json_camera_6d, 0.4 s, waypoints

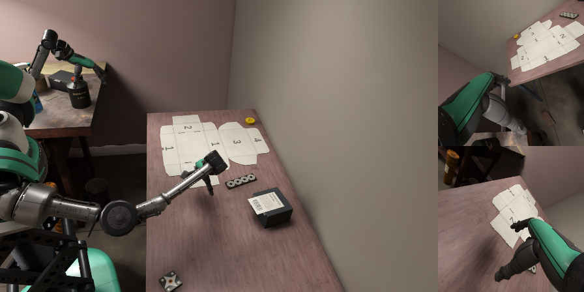R -52 136 1166, 7 73 68, -41 -60 68, 96, tips 15 -12 123, 24 106 124, 6 106 125, -10 39 65, -22 38 59. L -553 -268 1311, -6 78 63, -89 24 -39, 96, tips 15 12 123, 21 -106 124, 4 -106 125, -13 -107 122, -28 -104 102. Base. Camera 1805, 6 -78 -63
{"right": {"position": [-0.052, 0.136, 1.166], "rotation": [-0.910, 0.331, -0.252, -0.409, -0.603, 0.685], "gripper": 0.096, "thumb": [0.015, -0.012, 0.123], "index": [0.024, 0.106, 0.124], "middle": [0.006, 0.106, 0.125], "ring": [-0.010, 0.039, 0.065], "little": [-0.022, 0.038, 0.059]}, "left": {"position": [-0.553, -0.268, 1.311], "rotation": [0.450, 0.581, -0.678, -0.891, 0.240, -0.386], "gripper": 0.096, "thumb": [0.015, 0.012, 0.123], "index": [0.021, -0.106, 0.124], "middle": [0.004, -0.106, 0.125], "ring": [-0.013, -0.107, 0.122], "little": [-0.028, -0.104, 0.102]}, "base": [0.000, 0.000, 0.000]}

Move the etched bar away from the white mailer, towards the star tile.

{"right": {"position": [-0.052, 0.136, 1.166], "rotation": [-0.910, 0.331, -0.252, -0.409, -0.603, 0.685], "gripper": 0.096, "thumb": [0.015, -0.012, 0.123], "index": [0.025, 0.107, 0.124], "middle": [0.006, 0.107, 0.125], "ring": [-0.010, 0.040, 0.066], "little": [-0.021, 0.038, 0.059]}, "left": {"position": [-0.553, -0.268, 1.311], "rotation": [0.450, 0.580, -0.678, -0.891, 0.240, -0.386], "gripper": 0.096, "thumb": [0.015, 0.012, 0.123], "index": [0.021, -0.106, 0.124], "middle": [0.004, -0.106, 0.125], "ring": [-0.013, -0.107, 0.122], "little": [-0.028, -0.104, 0.102]}, "base": [0.017, 0.002, 0.002]}
